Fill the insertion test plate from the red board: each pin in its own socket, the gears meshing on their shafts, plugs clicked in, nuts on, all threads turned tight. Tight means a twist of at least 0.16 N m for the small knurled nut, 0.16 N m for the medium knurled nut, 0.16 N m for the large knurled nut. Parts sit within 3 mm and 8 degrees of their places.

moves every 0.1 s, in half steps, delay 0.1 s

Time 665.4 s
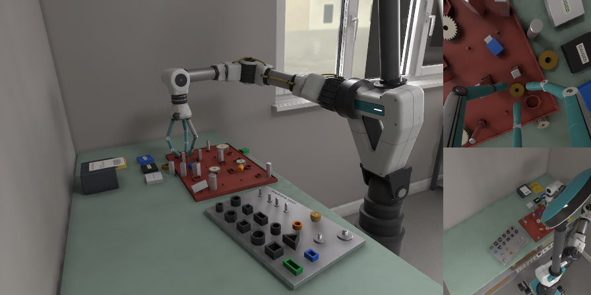C520 R457607529500600500417500556039t500474699i522513699m478513700e529535582

hold
hold
Rt500504500i496497500m504497500
hold
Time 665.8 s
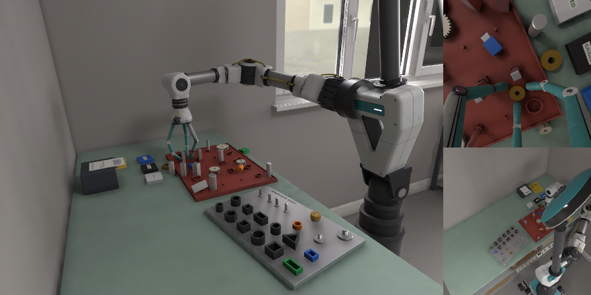C520 R457610529500600500417500556039t500474699i522513699m478513700e529536582

Rt500504500i496497500m504497500
Rt500504500i496497500m505498500
Rt500504500i496498500m505498500
Rt500504500i499500500m501500500
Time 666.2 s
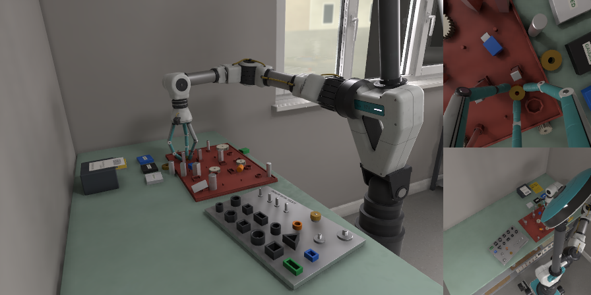C520 R457610529500600500417500556027t500480699i517510700m483510700e529536582

Rt500503499i495497498m505497498
R501498499t500506498i490494496m511494496
Rt500507498i488493496m512493496
Ri489494496
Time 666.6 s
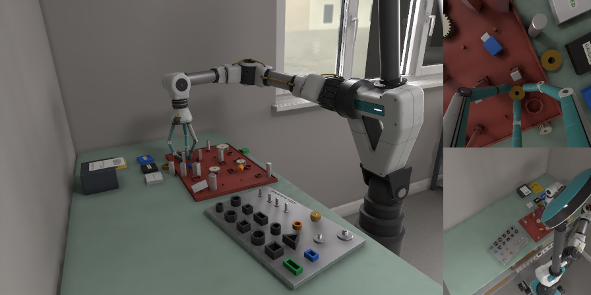C520 R457610529500600500417500556025t500481699i517509699m484509700e529536582

hold
hold
R504472498t500507498i489495497
R505444494500498500500
R516408479500492500500e500468492
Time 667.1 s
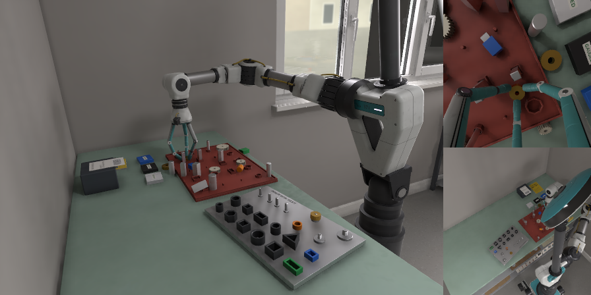C520 R457610529500600500417500556025t500481699i516509699m484509700e529536582

R531388456500482500500e499458483
R555398423500466500500e496456478
R577422392500452500500
R592454370500444500500
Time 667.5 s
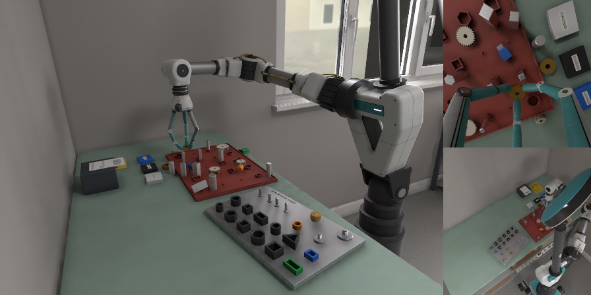C520 R460596523500600499413500549025t500481699i516509699m484509700e529530581

R598476360500438500500
R601488357500436500500e473482452
R604496357500436500500e471478445
R605496355499436499500
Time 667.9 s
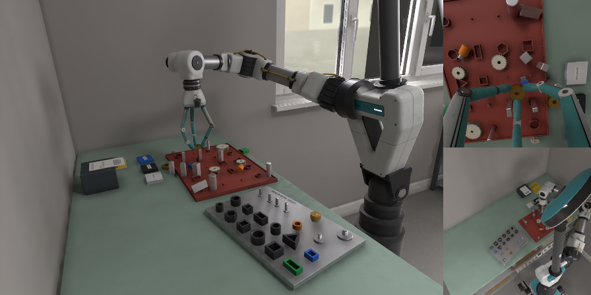C520 R474590503500600500402500520025t500481699i516509699m484509700e526526575

R605496355499436499500
R605498355500436497500
R604498354499436499500e463480406
R604498354500436500500e464480396
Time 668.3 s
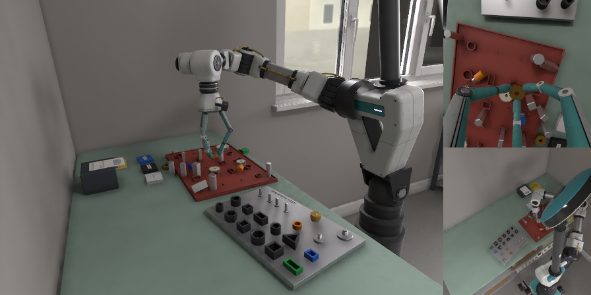C520 R491590478500600500402500481025t500481699i516509699m484509700e519521559

R604496354499436499500e468480389
R605498355499436499500e470486380
R604498354499436499500e476488371
R604498354499436499500e482490364
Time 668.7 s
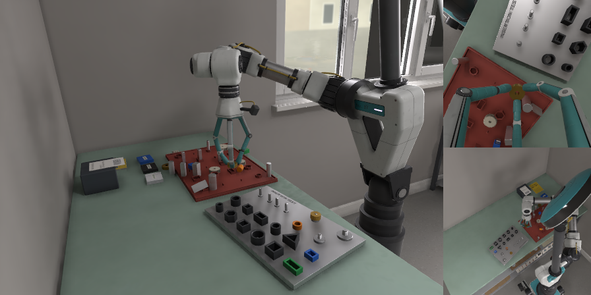C520 R504590458500600500412500453025t500481699i516509699m484509700e515518546

R604496354499436499500e488492360
R604498354500436500500e496496352
R605498355500436500500e504500348
R605498355499436499500e514502349
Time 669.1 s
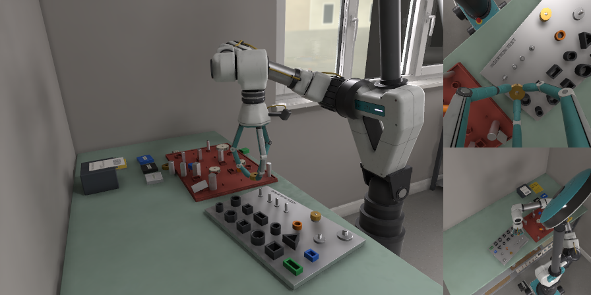C520 R519590435501600501433501426025t500481699i516509699m484509700e513516523

R605498355497436500500
R604498354497436500500
R602502358497436500500
R595524370499442499500
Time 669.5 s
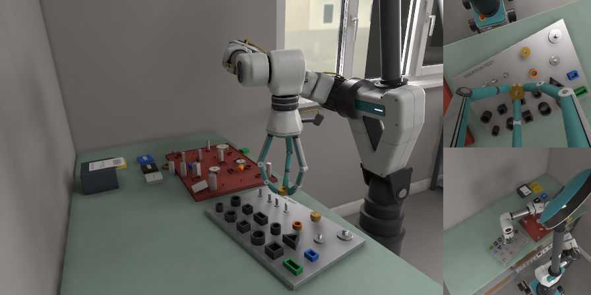C520 R535590412500600501462501407025t500481699i516509699m484509700e516516499

R580546389499450499500
R558560423497466500500e524540419
R534562456499480501500e513532453
R517544481
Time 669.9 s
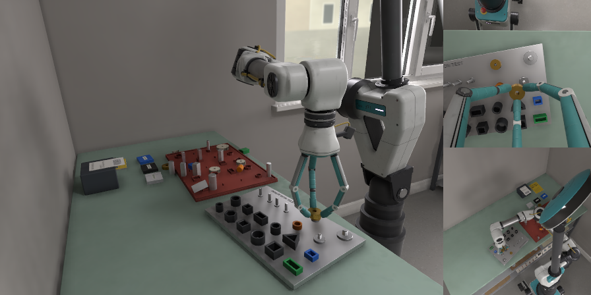C520 R548596394501600501490501401025t500481699i516509699m484509700e522521479

R508526494
Ri489496496m510493496
hold
hold
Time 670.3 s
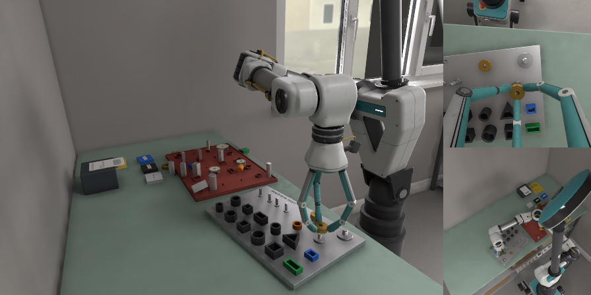C520 R549602391500600501494501400025t500481699i516509699m484509700e522523476

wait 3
R500498500
hold
hold
R500500500t500508497i490495497m511494496
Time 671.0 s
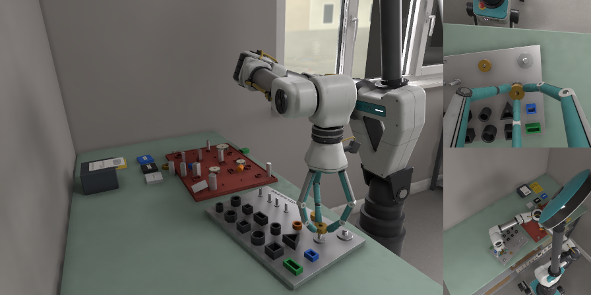C520 R549602391500600501494501400025t500481699i516509699m483509699e522524476

R501504501
R501508501
R501512501499500501500
R501512501
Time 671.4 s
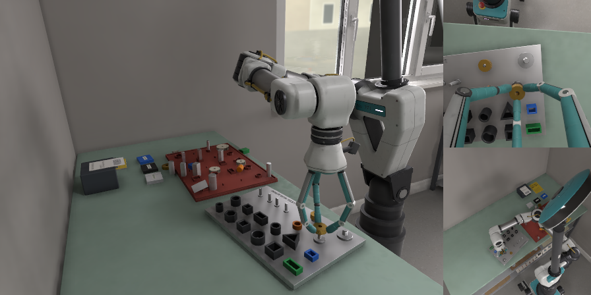C520 R549602392500600501494501400025t500482698i516510699m483509699e522524476

R501512501
R503512500
R503514500
R503512500
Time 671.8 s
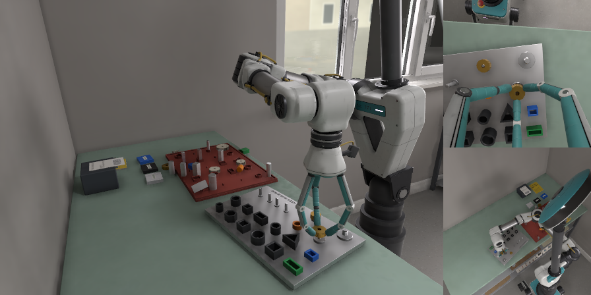C520 R549605392500600500494500400025t500482698i516510699m484509699e521525476

hold
hold
R501500499500500500500
Rt500506498i489493496m511494496
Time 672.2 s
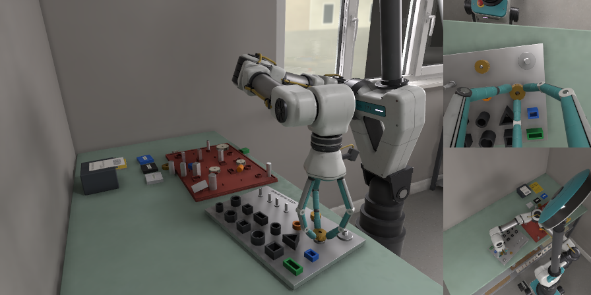C520 R549606392500600500494500400025t500482698i517510699m484509699e521526476

hold
hold
R501498501500546500500t500509498i486493496m513493496
R501498501500592500500i485492495e506480503
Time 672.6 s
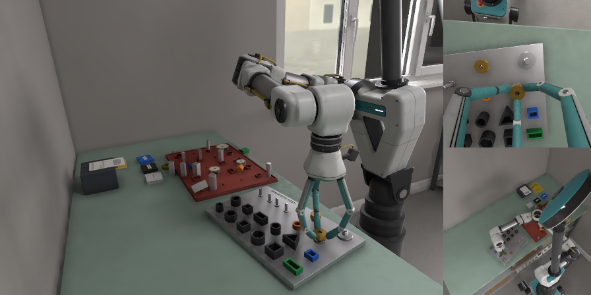C520 R549606392500600500493500400025t500481698i517509699m484509699e521526476

R501498501500630500500t500510497i485493495m513492495
R503498500500646500500m512491495
R503500500500652500500i484494495
R501498499500656500500e514468499
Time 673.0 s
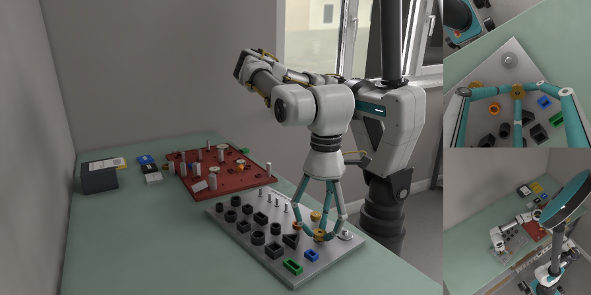C520 R549606392500600500434500425024t500482698i517508699m485510699e522522476

R501498499500656500500
R501498499501656499500
R501498499500656500500i483495495m511490496e520462499
R500498500500656500500
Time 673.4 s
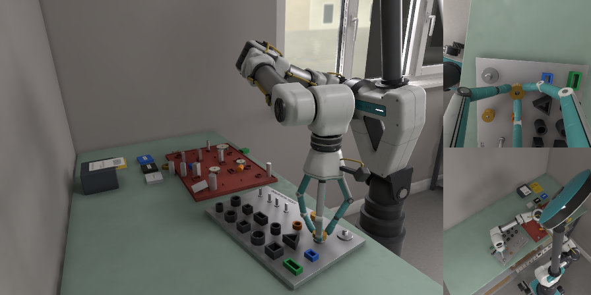C520 R549606392500600500400500498024t500482698i517508699m485510699e525517476

R503498500501656501500
R501498501500656500500i485495495m513492495e527460494
R501500501500656500500
R501500501500656500500e532456494
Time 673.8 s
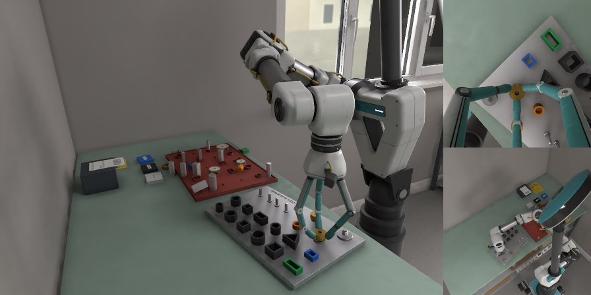C520 R549606392500600500431500573024t500481698i516509699m484509699e528511476

R501500501500656500500
R501498501501656499500
R503498500500654500500e542456489
R503498500500654500500
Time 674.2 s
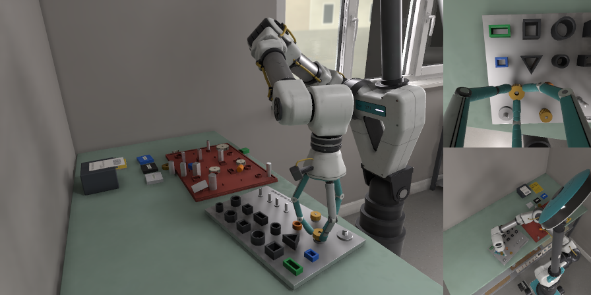C520 R549606392500600500507500600024t500481698i516509699m484509699e534503475

R503498500500656500500e532470491
R503498500500656500500e517486493
R500498500500656500500e507496495
R500498500500656500500e501502496
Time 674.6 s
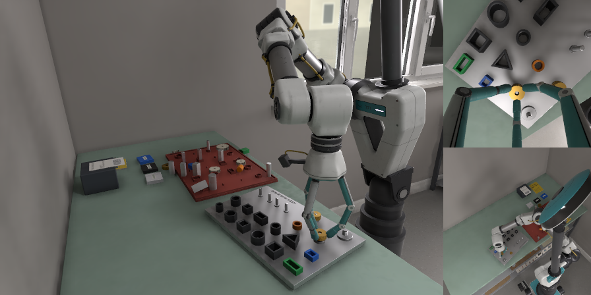C520 R549606392500600500584500554024t500482698i516509699m484509699e540497474

R503498500500656500500e496506499
R503498500500656500500e496506499
R503498500501656499500t500509498i486493495m514491495e496506499
R501498499501656499500e500502497
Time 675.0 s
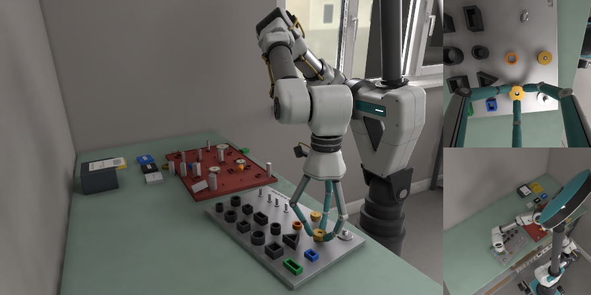C520 R549606392500600500599500484024t500482698i516509699m484509699e540497474

R500500500501656499500
R501500501501648501500t500507498i489495496m511494496
R501500501501610501500t500502499i496498499m503498499
Rt500499500i499500500m499500500
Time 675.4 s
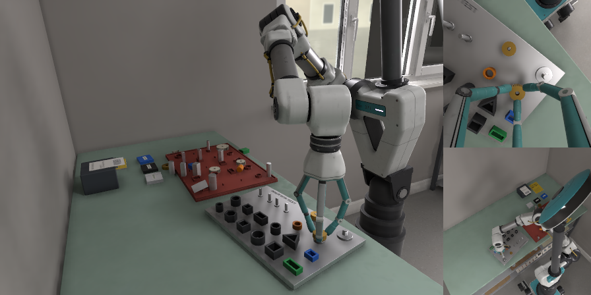C520 R549606392500600500550500414025t500482698i517509699m484510699e543494472

R501500499500528500500t500498500i501501500m499500500
Rt500498500m498500500
R501498499t500497500i501501500m498500500
Rt500497500i503502500m497501500
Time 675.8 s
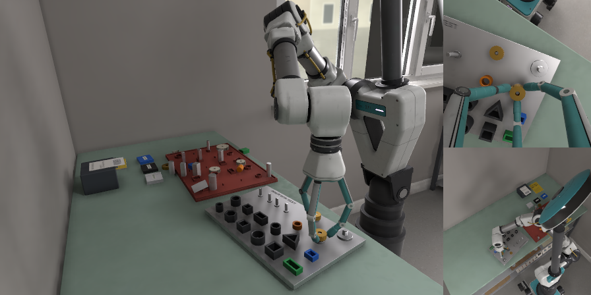C520 R549607392500600500539500408029t500479699i518510699m482510699e544494472

Ri502502500
Ri502502500m498501500
Rt500499501i501501500m498501500
R503498500500492500500t500498501i501501500
R503498500500454500500
R503498500500408500500
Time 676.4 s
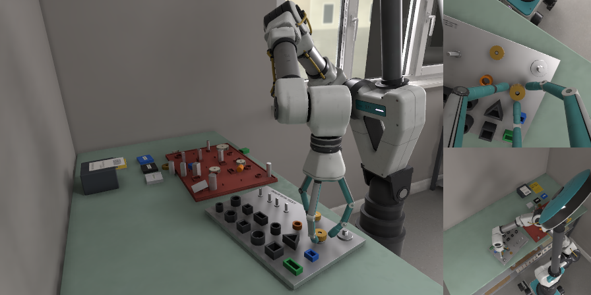C520 R549607392500600500541500409037t500475699i521513700m478512700e544494472

R501500501500372500500
R501500501500354500500
R501500501499348501500
R503498500499346501500
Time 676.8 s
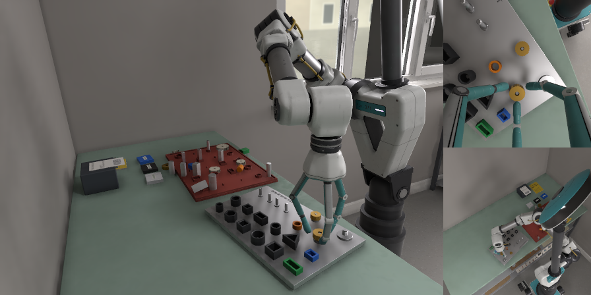C520 R549607392500600500592500461038t500475700i522513700m478512700e536501474

R501498499500346500500
R501498499500346500500
R501500499500344500500
R503500500500344500500e468546506
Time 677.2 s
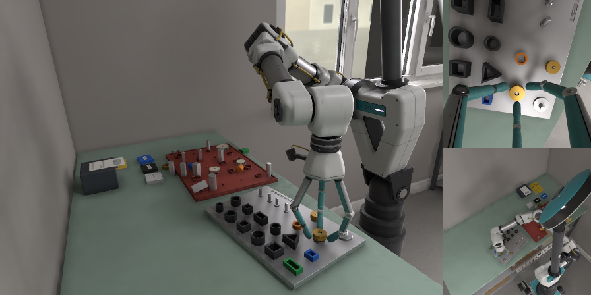C520 R549607392500600500595500532038t500475700i522513700m478512700e531506475

R503500500499344501500
R501498501499344501500
R500498500499344501500
R503498500500344500500
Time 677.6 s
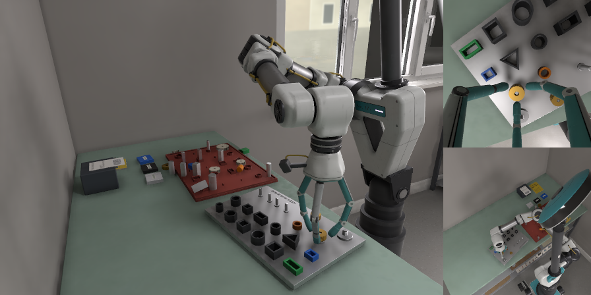C520 R549607392500600500540500592038t500475700i522513700m478512700e527513476

R501500499500346500500e482540500
R501500499500346500500
R501498499500344500500
R503498500500344500500
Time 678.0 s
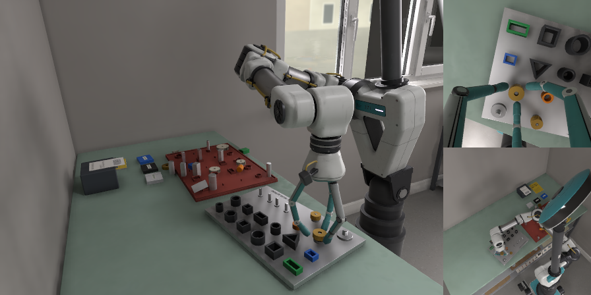C520 R549607392500600500459500591038t500475700i522513700m478512700e524519476

R503500500500344500500
R503500500499344501500
R503500500499344501500e489530501
R503500500500344500500
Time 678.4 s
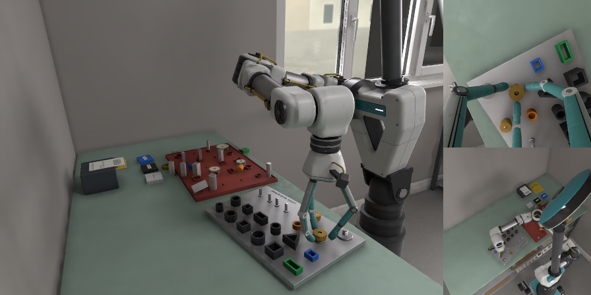C520 R549607392500600500402500521038t500475700i522513700m478512700e521526476

R501498499500344500500
R503498500500344500500
R503498500500344500500
R503500500500344500500t500503500i498498500m503499500e493524502
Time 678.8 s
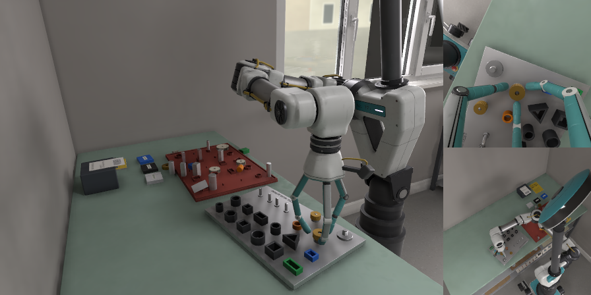C520 R549607392500600500419500442038t500475700i522513700m478512700e520531476

R501500499500344500500t500505500i496497500m505498500
R503500500500352500500t500505500i496497500
R503498500500390500500t500505500i495498500m504497500
Rt500505500i499500500m504497500
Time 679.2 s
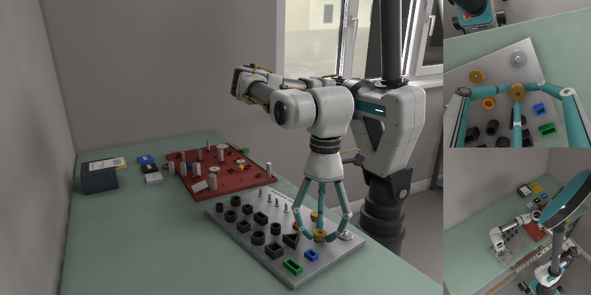C520 R549607392500600500476500403028t500480700i518510700m482510700e519533476

Rt500501500m505497500
Rt500503499i495495498m506498498
Rt500507497i488491496m511496496
Rt500508497
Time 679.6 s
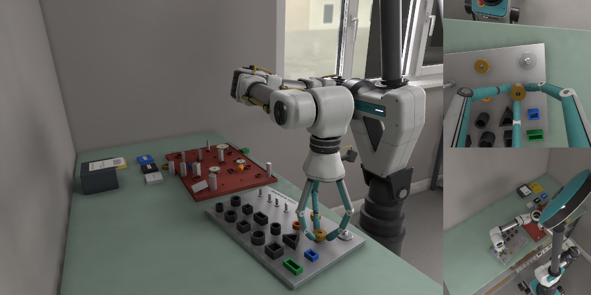C520 R549607392500600500495500400025t500482699i517511700m484509700e519534476

R503498500500506500500
R503498500500546500500i490492496
R503498500500590500500
R503498500501626501500i489493496
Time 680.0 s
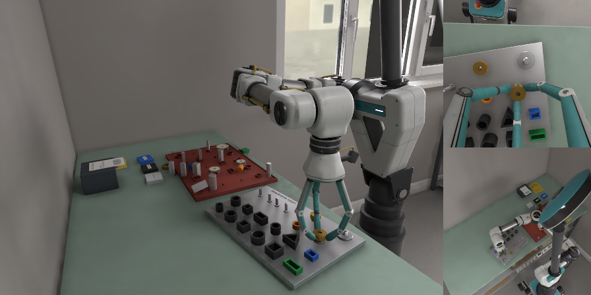C520 R549607392500600500484500401024t500483699i517509700m485510699e519534476

R504498498501644501500e506480500
R504498498501652501500i488495496m508494497
R501498499500654500500
R501498499500656500500e506476503
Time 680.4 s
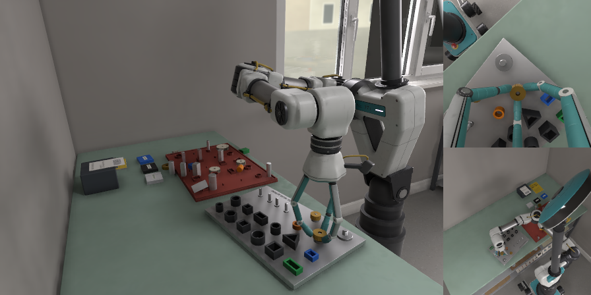C520 R549607392500600500421500439024t500482699i518509700m485509699e520531476

R501498499500656500500
R501498499500656500500
R501498499500656500500t500509498i487495496m510494496e509470502
R500498500500656500500t500510497i486495495m512494495
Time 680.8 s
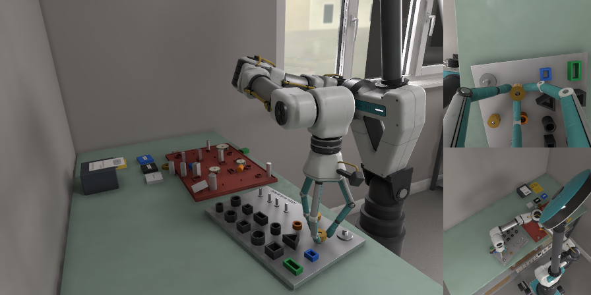C520 R549607392500600500401500517024t500482699i517509699m484509699e521527476

R500498500501656501500t500507498i488496497m509495497
R500498500501654501500t500509497i487495496m510495496
R500498500501654501500t500510497i486495496m512494496
R500498500500656500500t500511496i485494495m513494495e514466499
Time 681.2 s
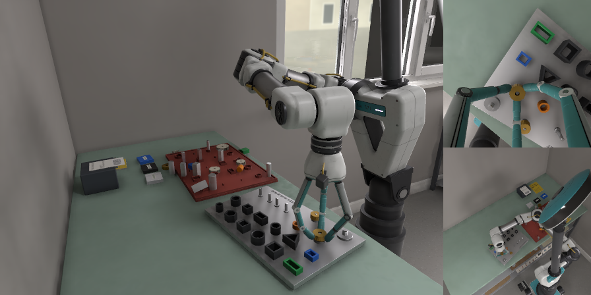C520 R549607392500600500446500584024t500482699i517509699m484508699e523522476

R500498500500656500500t500511497
R501498501500656500500
R501498501501656501500m514493495
R501498501501656501500e524458497
